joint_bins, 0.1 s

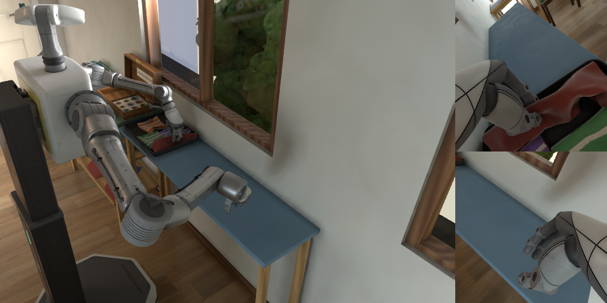R joints -20 76 -3 122 78 -40 7, 437 -454 142, -8 25 -97, 95 31 0, 30, tips 15 27 134, 26 74 136, 7 74 135, -11 43 71. L joints 43 49 -58 92 93 -55 -54, 593 195 43, 0 0 -100, 0 100 0, 1, tips 17 -38 134, 26 -55 136, 6 -56 135, -11 -47 60. Torso joints 811. Base. Camera -286 -1313 1137, 52 64 -56, 79 -62 3

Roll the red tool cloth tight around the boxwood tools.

128 128 128 128 128 128 128 74 128 128 128 128 128 128 128 128 128 128 128 128 128 128 128 128 128 128 128 33 127 136 130 128 120 130 128 121 130 128 129 131 128 128 128 128
